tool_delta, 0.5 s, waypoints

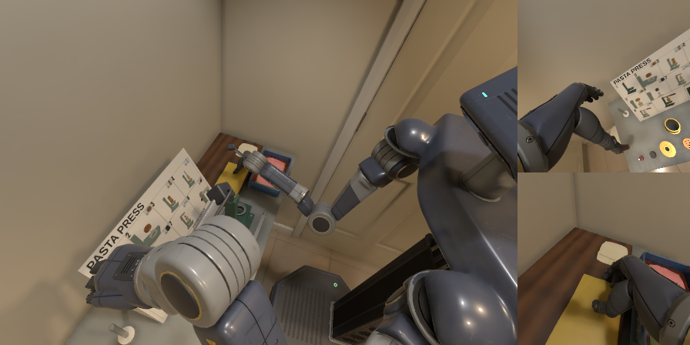R 2 796 733, -42 90 13, 32 1 95, 31, tips 15 15 124, 15 78 126, 7 43 74, -10 40 66, -21 39 60. L -123 416 120, -1 100 0, 97 0 -26, 96, tips 15 12 123, 21 -106 124, 4 -106 125, -13 -107 122, -28 -104 102. Base. Camera 1603, 9 74 66, 99 -12 0

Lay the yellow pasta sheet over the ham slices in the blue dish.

R499495502500500500482t500512500i500488500m500500500r500500500l500500500 L500500500499501500500 B500500500
